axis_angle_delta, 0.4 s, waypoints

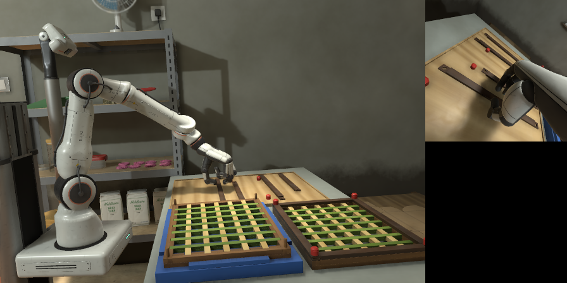R 534 308 786, 1 -1 -100, 99 10 0, 10, tips 24 44 154, 25 89 157, 9 62 105, -14 57 94, -30 55 84. Base. Camera 593 -1077 1171, -6 99 -14, 100 5 -6

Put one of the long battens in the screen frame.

position: -0.1 -0.2 -1.7; rotation: 0.75 -0.66 0.04 0.6; gripper: 1.0; thumb: 0.0 0.0 0.0; index: 0.0 0.0 0.0; middle: 0.0 0.0 0.0; ring: 0.0 0.0 0.0; little: 0.0 0.0 -0.1
base: 0.0 0.0 0.0
